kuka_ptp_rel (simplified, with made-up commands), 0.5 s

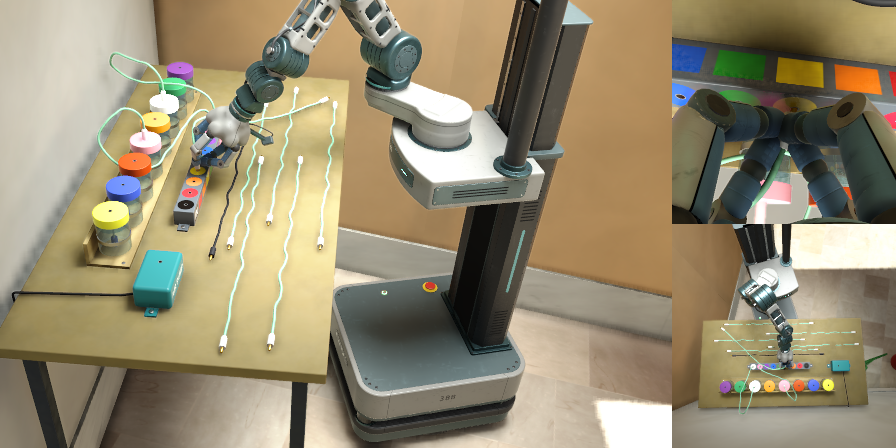R joints 51 -74 30 118 20 4 -20, 626 -59 68, 54 -15 -83, 70 62 35, 9, tips 0 -11 153, 5 0 151, 0 17 156, -16 0 156. Torso joints 581. Base. Camera 729 1456 1049, -22 -76 -61, -97 23 6

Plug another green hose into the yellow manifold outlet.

PTP_REL {A1 0.22, A2 0.90, A3 -3.37, A4 -0.52, A5 -1.65, A6 3.39, A7 -0.54}
GRIP(32.0)
SET_thumb({thumb_x 0.0, thumb_y -29.2, thumb_z 14.2})
SET_index({index_x 40.4, index_y 0.0, index_z 22.7})
SET_middle({middle_x 0.0, middle_y 45.0, middle_z 26.1})
SET_ring({ring_x -44.7, ring_y 0.0, ring_z 26.1})
SET_torso({t1 1.1})
SET_base({forward 0.1, left 0.0, turn_left 0.06})
